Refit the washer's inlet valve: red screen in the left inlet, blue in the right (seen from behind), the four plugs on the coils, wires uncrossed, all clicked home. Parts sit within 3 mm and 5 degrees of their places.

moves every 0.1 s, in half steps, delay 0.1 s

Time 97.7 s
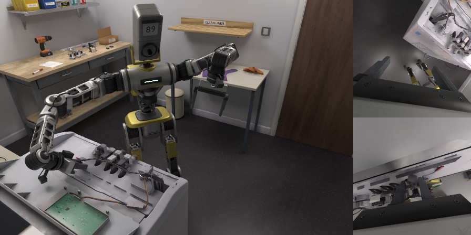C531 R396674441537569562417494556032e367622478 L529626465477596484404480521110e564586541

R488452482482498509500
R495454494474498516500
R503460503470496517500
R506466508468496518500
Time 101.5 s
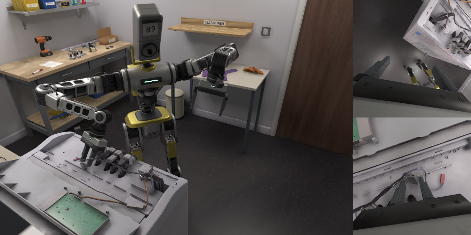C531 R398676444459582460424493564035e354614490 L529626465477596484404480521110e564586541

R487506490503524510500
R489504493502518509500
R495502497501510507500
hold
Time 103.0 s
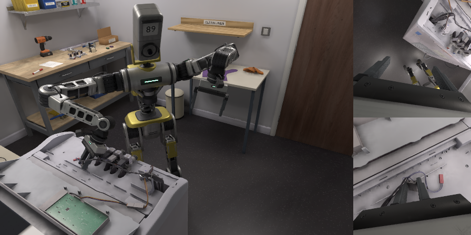C531 R395677442446579469437486576024e360613484 L529626465477596484404480521110e564586541

R505498506508492481500
R506496508509488472500
R509494511510488468500
R512492511512488464500
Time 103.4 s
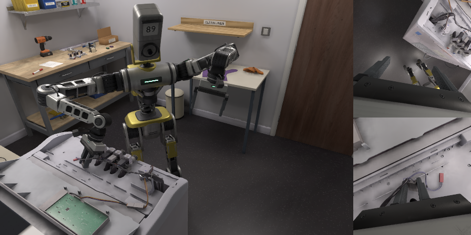C531 R396676443457585470431490572024e355614488 L529626465476596484404480521110e564586541

R510492512512486464500
R510492512511486463500
R512492511509486464500
R513492510511484466500
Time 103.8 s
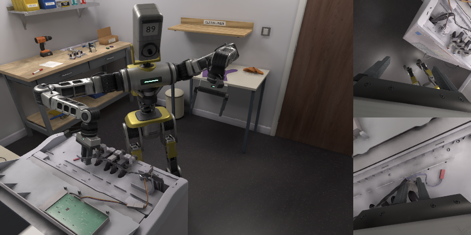C531 R398675445482595475424503564024e347617497 L529626465476596484404480521110e564586541

R514492511512484467500
R513492513512486467500
R512490511511486466500
R512492511511486466500
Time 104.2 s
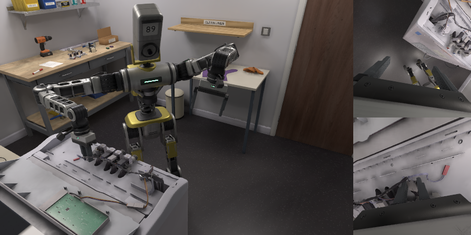C531 R401673448509598483419517556024e342620505 L529626465476596484404480521110e564586541

R513492513512484467500
R513492513512484467500
R510492512510486468500
R508492509508490475500
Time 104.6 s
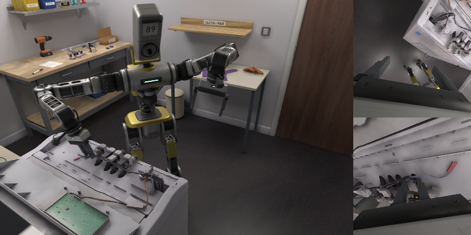C531 R404671450534594493420533549024e340622510 L529626465477596484404480521110e564586541

R506494508506492482500
hold
R503500503
hold
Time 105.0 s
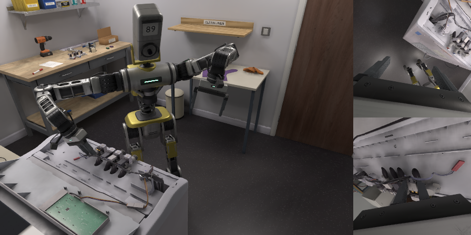C531 R405670452547588500422542546024e339623512 L529626465477596484404480521110e564586541

hold
hold
R504502505498500501500
R508502509
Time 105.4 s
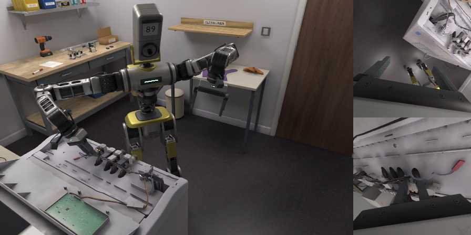C531 R405670452547588500422542546024e339623512 L529626465477596484404480521110e564586541

R509500511497500500500
R510500512
R510500515
R512500518
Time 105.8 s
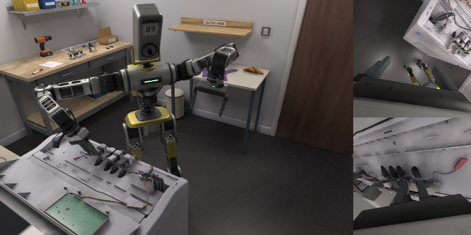C531 R406670453547588498422542546024e338624513 L529626465477596484404480521110e564586541

R515500521
R516500523
R514500520
R512502518504496499500
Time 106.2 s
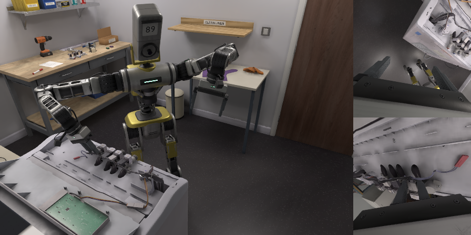C531 R407670455546589496422543546024e338624514 L529626465477596484404480521110e564586541

hold
hold
hold
R509502514
R506502508
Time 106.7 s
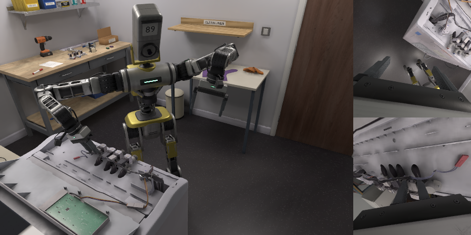C531 R407670455546589496422543546024e338624514 L529626465477596484404480521110e564586541

R503502503
R500502500
R499502498
hold
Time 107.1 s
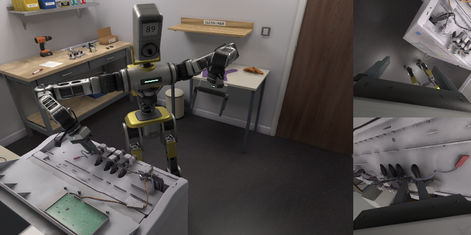C531 R407670455547588498422542545024e338624513 L529626465477596484404480521110e564586541

hold
hold
hold
hold
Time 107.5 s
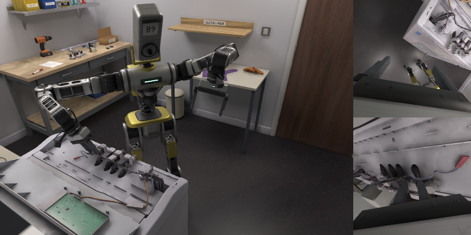C531 R407670454547588498422542545024e338624513 L529626465477596484404480521110e564586541

R498500501500500500510
R498500501500500500507
hold
hold
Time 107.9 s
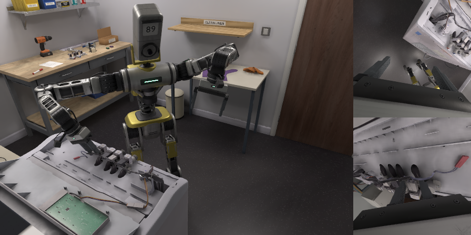C531 R407670455547588498422542545031e338624513 L529626465477596484404480521110e564586541

R499496498
R493486498
R487472500500500500489
R483460501500500503500
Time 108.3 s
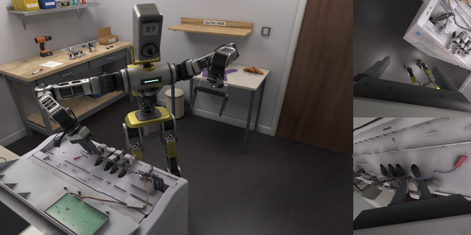C531 R406669454547588499421542545031e338624514 L529626465477596484404480521110e564586541

R490456503501500504500
R523468507501502514500
R560482508501504527480
R583490510502506534500e546450417
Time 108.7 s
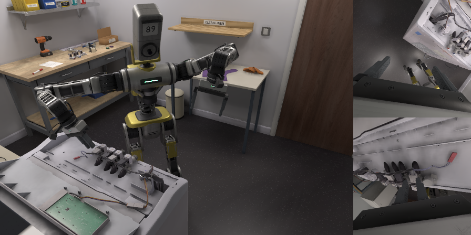C531 R406661455542591498420538546020e339623512 L529626465477596484404480521110e564586541

R588496511503506536500e561438407
R588502511503506536500e580432405
R587508512502506534500
R576508511501504530500
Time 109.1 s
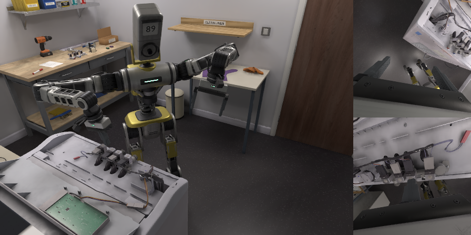C531 R424660457517598499415515550000e352611493 L529626465477596484404480521110e564586541

R560508511502504524500
R535504505
R511502501500500503500
hold
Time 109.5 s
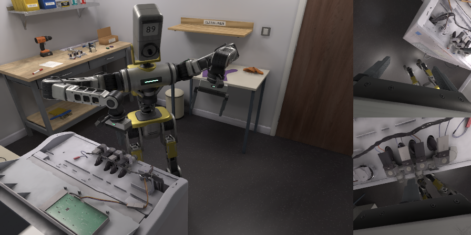C531 R437661459499600500415500552000e368603480 L529626465477596484404480521110e564586541

hold
hold
R500514500
R499530498502500499500
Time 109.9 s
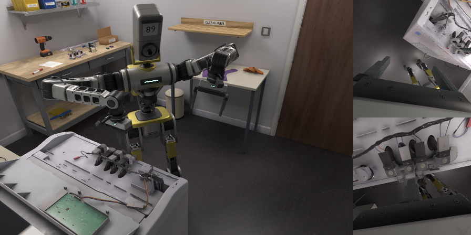C531 R437661459500600500415500552000e368603480 L529626465477596484404480521110e564586541

R496538495
R497534493
R494520489
R493506485
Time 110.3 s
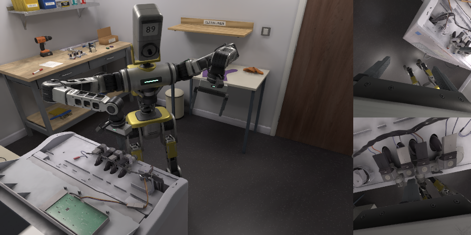C531 R436668458500600500415500552000e368606480 L529626465477596484404480521110e564586541

R490502485
R489502483
R489502483498500501500
hold
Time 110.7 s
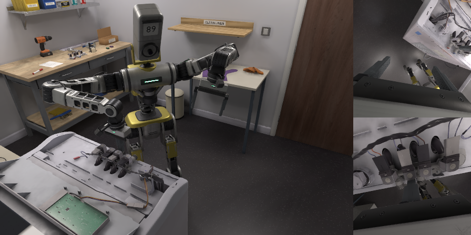C531 R436669457501600501414500551000e367607480 L529626466476596483404480521110e564586541

hold
hold
hold
R488502479
R485502476
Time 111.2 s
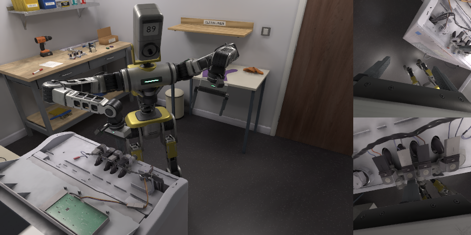C531 R436669457501600502414500551000e367607480 L529626466476596483404480521110e564586541

R484502474
hold
hold
hold
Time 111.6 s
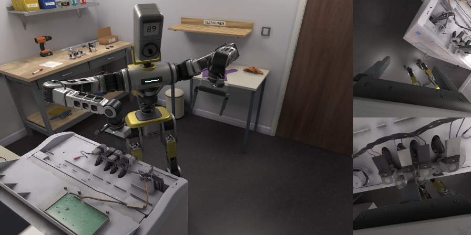C531 R436669457502600503414500551000e367607480 L529626466476596483404480521110e564586541

hold
R490502485
R497500497e503490500
R501490504e504482502
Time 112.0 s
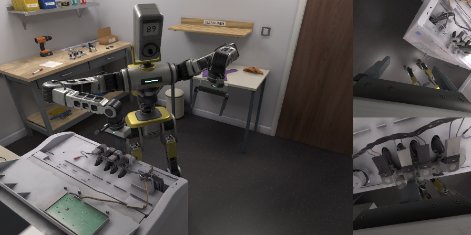C531 R436669457501600502414500551000e367607480 L529626465476596483404480521110e564586541

R505474509497500503536
R498454504
R485444491498500501500
R463444471
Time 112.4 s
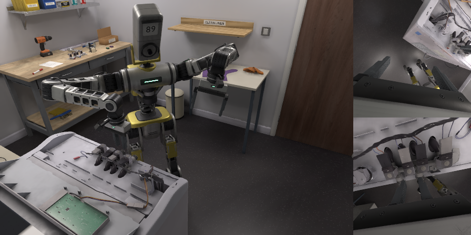C531 R436662458500600501414500551036e368604480 L529626465477596484404480521110e564586541

R446448456
R444454456
R454462465
R475478479
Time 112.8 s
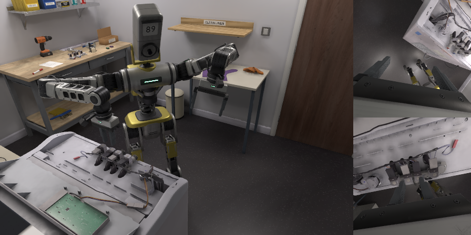C531 R425652450500600500414500552036e363603484 L529626465477596484404480521110e564586541

hold
R499500498
hold
hold
R517516486500500500491
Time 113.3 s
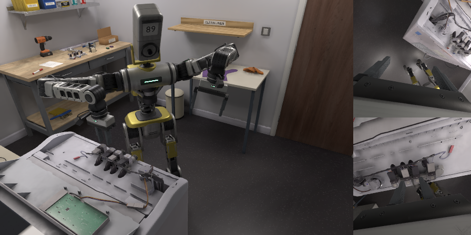C531 R423650448500600500414500552036e362603485 L529626465477596484404480521110e564586541

R537532473
R551546461e549498465
R556550458e558498463
R553546460
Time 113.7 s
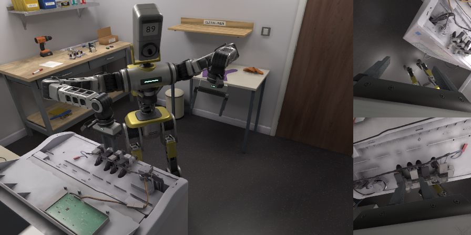C531 R431657442500600501414499552036e368603480 L529626465477596484404480521110e564586541

R545540466
R526534481497500500500
R508530494
R500524500
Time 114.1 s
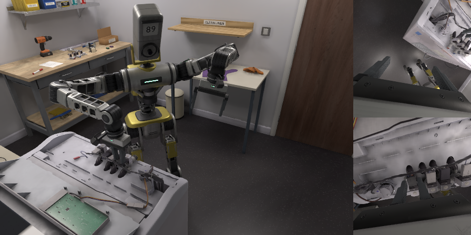C531 R439665436500600500414500552027e378604475 L529626465477596484404480521110e564586541

R500518500
R500514500
R500514500
hold
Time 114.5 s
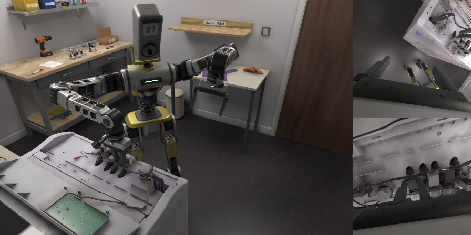C531 R439669436500600500414500552027e378606474 L529626465477596484404480521110e564586541

hold
R500500500
R500500500500500500489
hold
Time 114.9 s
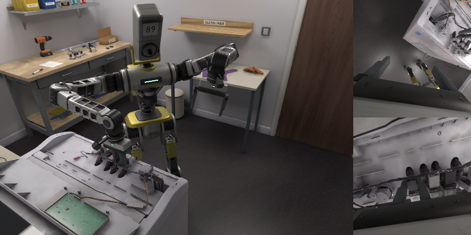C531 R439670436500600500414500552026e378606474 L529626465477596484404480521110e564586541

hold
hold
hold
hold
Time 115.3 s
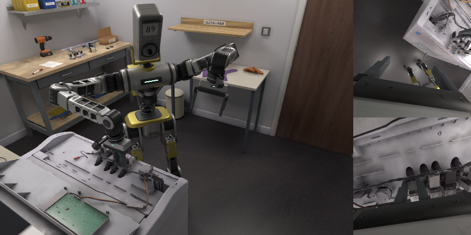C531 R439670436500600500414500552023e378606474 L529626465477596484404480521110e564586541

hold
R500500503506500498500
R501502504511500494500
R502502506514498491500
R503502507514498491500
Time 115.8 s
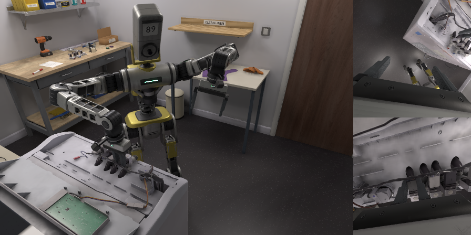C531 R439670436502600503414500552023e378607474 L529626465477596484404480521110e564586541

hold
hold
R501500504
R500500500
